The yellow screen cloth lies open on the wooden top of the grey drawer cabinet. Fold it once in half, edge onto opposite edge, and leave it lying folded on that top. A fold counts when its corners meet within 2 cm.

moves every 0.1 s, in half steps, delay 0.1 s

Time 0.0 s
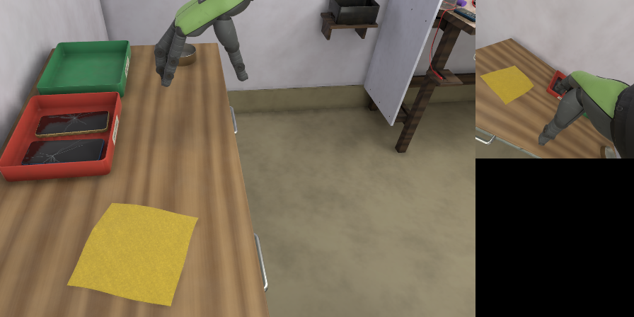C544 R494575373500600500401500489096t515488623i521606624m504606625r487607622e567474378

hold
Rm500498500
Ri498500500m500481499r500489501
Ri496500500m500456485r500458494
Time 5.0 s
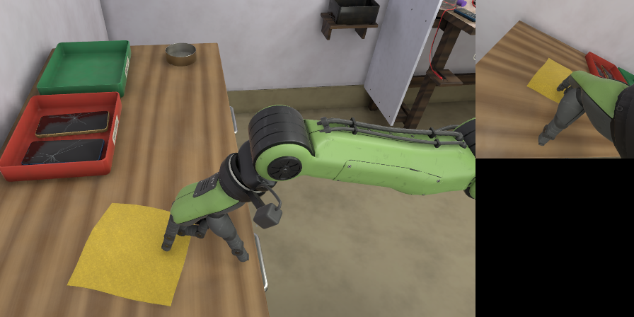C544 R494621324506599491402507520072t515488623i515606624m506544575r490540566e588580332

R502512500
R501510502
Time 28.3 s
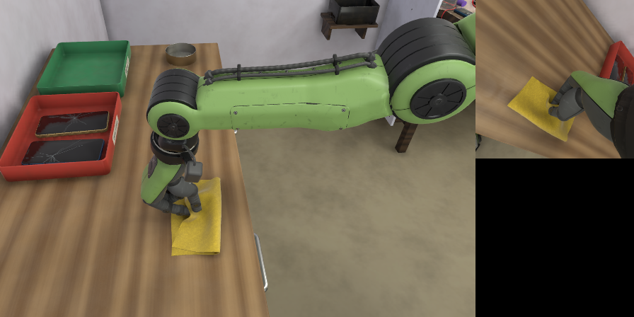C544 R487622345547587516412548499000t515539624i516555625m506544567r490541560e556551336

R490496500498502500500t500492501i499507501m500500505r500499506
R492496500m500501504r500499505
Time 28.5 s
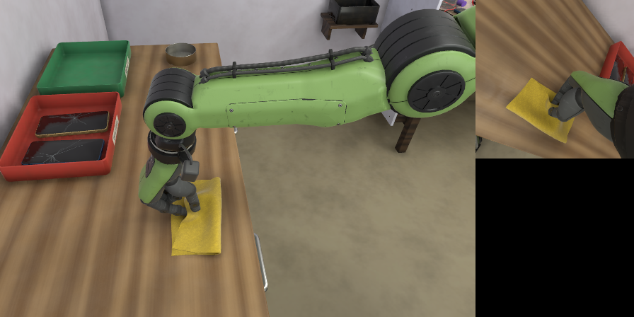C544 R486621345548587515412548499003t515534624i516560626m506544572r490541564e554548336

R490496500t500494500i499505500m500500502
R492496500500500502500t500497500i500503500
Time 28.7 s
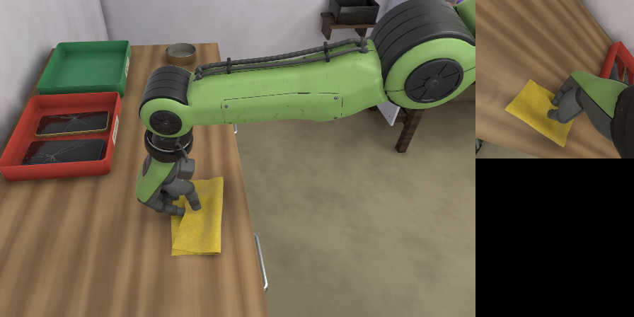C544 R485621345548587515412548499007t515531624i515562626m506544572r490540566e552545336

R490494500499500504500t500496500i500505500
R490494500501500504500i500503500m500500501
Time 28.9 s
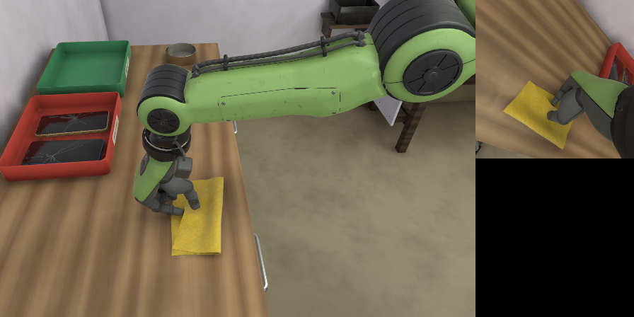C544 R484621345547587515412547499009t515529624i515564626m507544573r490540566e552544336

R490488500501500506500t500495500i499505500
R492484500502502509500t500497500i499503500
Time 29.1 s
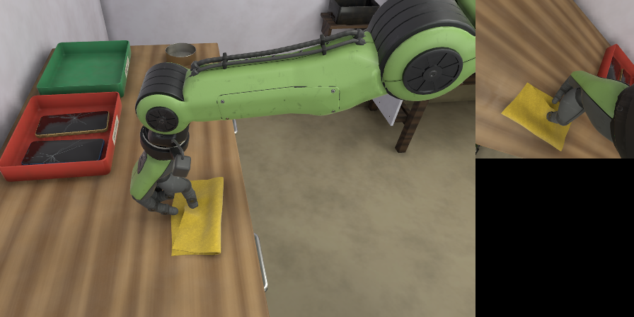C544 R483620345545588515411545499013t515527624i515566626m507544574r490540566e553545336

R494474499505502515500t500495500i500505500
R500468500506502520500t500499500i500501500
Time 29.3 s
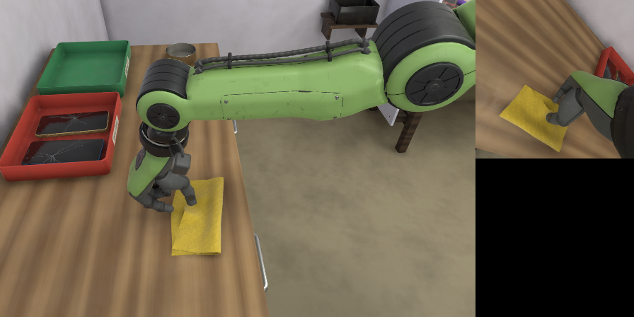C544 R482616345538591516408539501018t515524624i515569626m507544574r490540566e556551336

R508462500505502524500t500495500i500505500
R516454500504504528500t500499500i500501500
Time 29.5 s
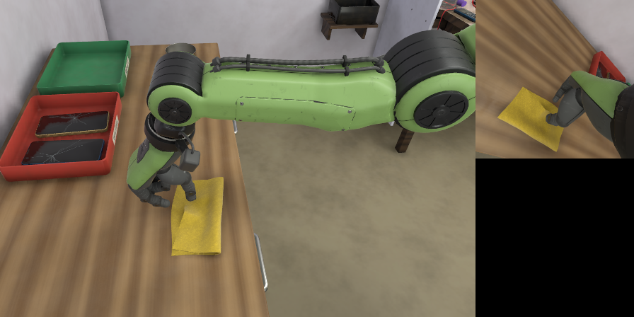C544 R482613345532593517405532502019t515523624i515570626m507544574r490540566e562559337

R527450500503504532500t500494500i500506500
R533450500502504533500t500499500i500501500
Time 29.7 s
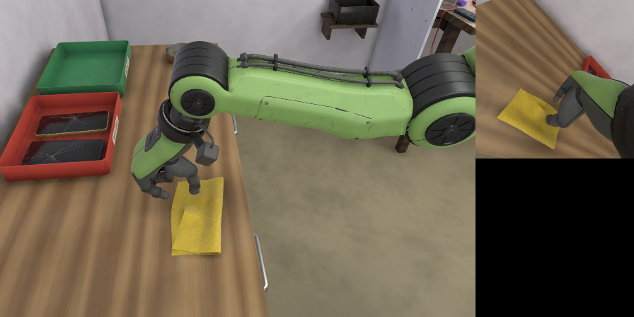C544 R484608345521596518402521504022t515522624i515572626m507544574r490540566e570566339

R543452500502504533500t501494500i500506500
R551454500500504533500t501500500i500501500
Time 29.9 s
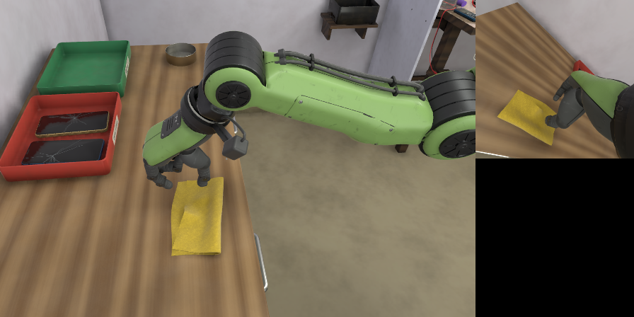C544 R489602345506598519400506505026t515518624i515576626m507544574r490540566e578573342

R559456502500504535500t500494500i500506500
R564456501498502534500t499500500i500500499
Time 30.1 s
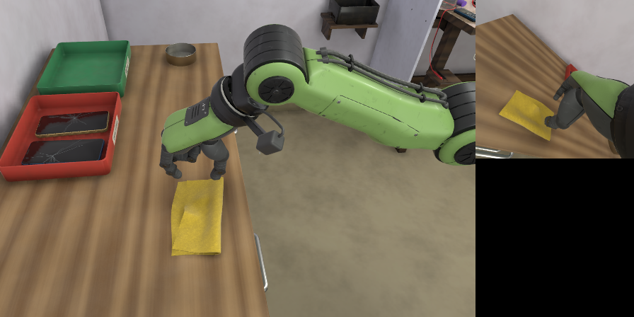C544 R493598345497598519400496506027t515518624i515577626m507544574r490540566e587578345

R567460502498502533500t500494500i500505500
R566466499497500528500i500504500
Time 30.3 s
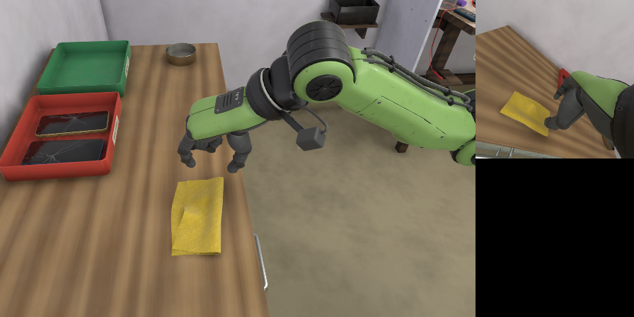C544 R502593346482597518402481507032t515515625i515579625m507544574r490540566e597581350

R549476499497500520500
R523490499
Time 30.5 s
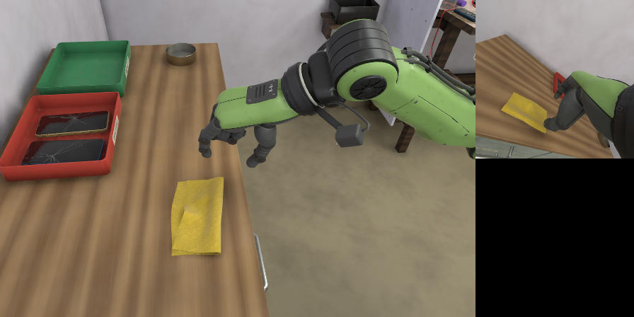C544 R506591345477596517403475507035t515513624i515581626m507544574r490540566e604582354

R502500499500500502500
hold
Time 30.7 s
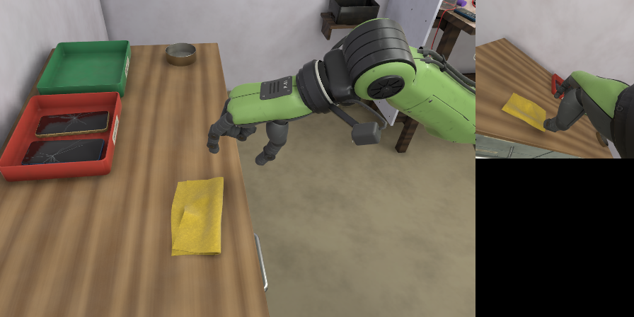C544 R506590345476596517404474507036t515512624i515582626m507544574r490540566e605583354

hold
hold
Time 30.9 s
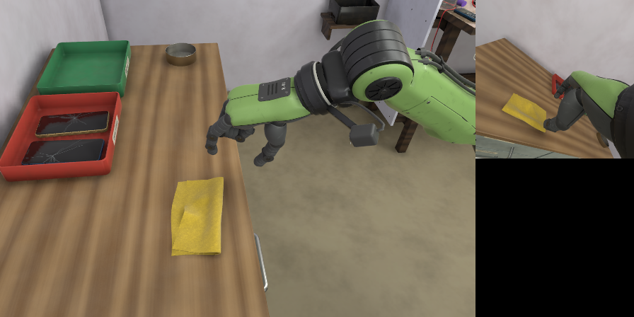C544 R506591345476596517404475507036t515512624i515582626m507544574r490540566e605583354

hold
hold
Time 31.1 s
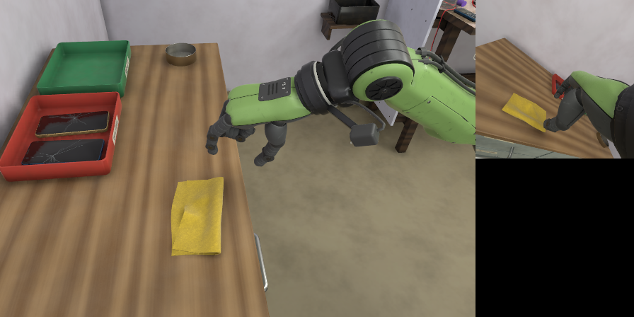C544 R506590345476596517404475507036t515512624i515582626m507544574r490540566e605583354

hold
hold
